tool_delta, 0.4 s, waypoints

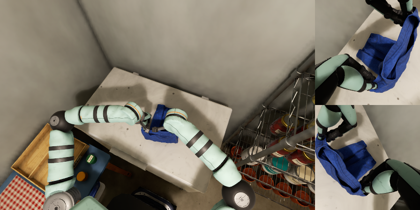R 8 735 255, -3 94 -34, 7 34 94, 0, tips 12 34 106, 19 43 106, 3 44 106. L -123 755 291, -17 94 -30, -44 -34 -83, 0, tips 13 -30 106, 18 -42 106, 4 -44 106. Base. Camera 966, -7 88 48, 100 8 0

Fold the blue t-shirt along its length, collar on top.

R506487505500500500501t503524490i497486494m501492496 L501514505500500500499t502474490i497516493m500507496 B514500500
